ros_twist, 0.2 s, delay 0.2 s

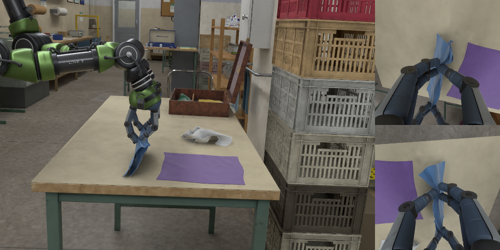R 592 -64 956, -13 0 -99, -99 1 13, 0, tips 0 -7 146, 12 10 148, -12 9 147. L 590 77 956, -13 0 -99, 99 5 -13, 0, tips 0 9 145, 12 -4 146, -12 -4 147. Base. Camera 675 -1201 1286, 5 97 -25, 100 -4 5

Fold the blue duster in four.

right_twist: {linear: {x: 0.006, y: 0.002, z: 0.032}, angular: {x: 0.01, y: -0.12, z: -0.02}}
right_gripper: {position: 0.000}
right_thumb: {thumb_x: 0.000, thumb_y: 0.000, thumb_z: 0.000}
right_index: {index_x: 0.000, index_y: 0.000, index_z: 0.000}
right_middle: {middle_x: 0.000, middle_y: 0.000, middle_z: 0.000}
left_twist: {linear: {x: 0.006, y: -0.002, z: 0.033}, angular: {x: 0.01, y: -0.12, z: 0.00}}
left_gripper: {position: 0.000}
left_thumb: {thumb_x: 0.000, thumb_y: 0.000, thumb_z: 0.000}
left_index: {index_x: 0.000, index_y: 0.000, index_z: 0.000}
left_middle: {middle_x: 0.000, middle_y: 0.000, middle_z: 0.000}
cmd_vel: {linear: {x: 0.000, y: 0.000}, angular: {z: 0.00}}
